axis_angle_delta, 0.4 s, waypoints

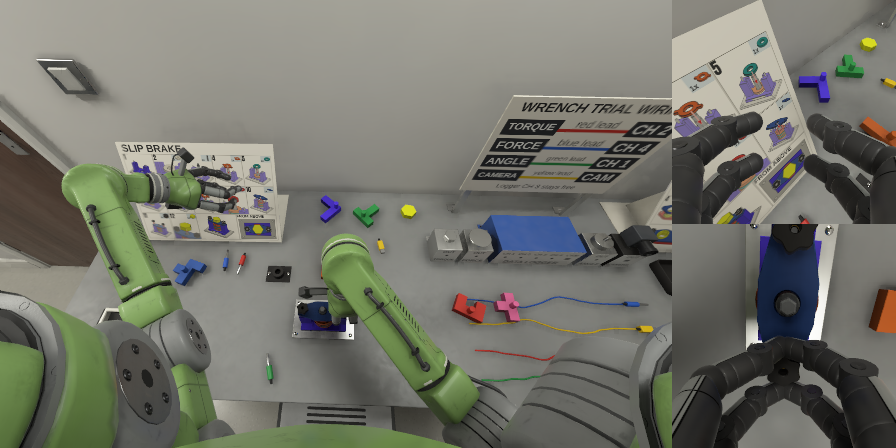R 292 -7 104, 0 0 -100, 99 10 0, 0, tips 19 -3 146, 18 4 146, -18 2 145, -18 -4 145. L 536 283 237, 54 -55 -64, -71 -71 0, 33, tips 19 24 146, 18 -24 147, -18 -24 147, -18 24 147. Base. Head 2 57. Camera 102 4 760, 55 2 -84, 4 -100 0

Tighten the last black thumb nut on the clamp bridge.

right position: 0.0 -0.1 0.2; rotation: 0.00 0.00 -1.00 40.4; thumb: -0.1 -0.6 0.0; index: 0.0 0.3 -0.1; middle: 0.0 0.5 0.0; ring: 0.0 -0.4 0.0
left position: 0.0 0.0 0.0; gripper: 3.3; thumb: 0.0 0.1 0.0; index: 0.0 0.0 0.0; middle: 0.0 0.0 0.0; ring: 0.0 -0.1 0.0
base: 0.0 0.0 0.0
